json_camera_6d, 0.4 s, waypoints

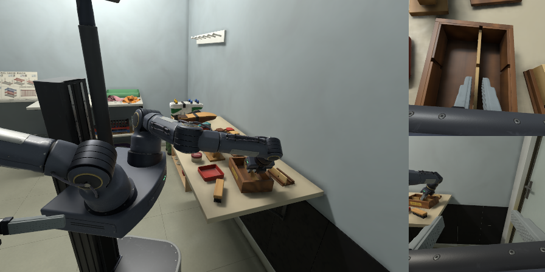R -232 160 284, 95 -1 32, 32 22 -92, 110. L 222 160 930, -12 50 86, 99 -1 15, 16. Base. Camera 1358, 5 -92 -38
{"right": {"position": [-0.232, 0.160, 0.284], "rotation": [0.062, -0.974, -0.216, 0.316, 0.225, -0.922], "gripper": 0.110}, "left": {"position": [0.222, 0.160, 0.930], "rotation": [-0.083, -0.866, 0.492, 0.989, -0.010, 0.150], "gripper": 0.016}, "base": [0.000, 0.000, 0.000]}

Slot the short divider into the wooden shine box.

{"right": {"position": [-0.232, 0.160, 0.284], "rotation": [0.061, -0.975, -0.215, 0.316, 0.223, -0.922], "gripper": 0.110}, "left": {"position": [0.228, 0.113, 0.913], "rotation": [0.044, -0.833, 0.551, 0.992, 0.100, 0.072], "gripper": 0.016}, "base": [0.000, 0.000, 0.000]}
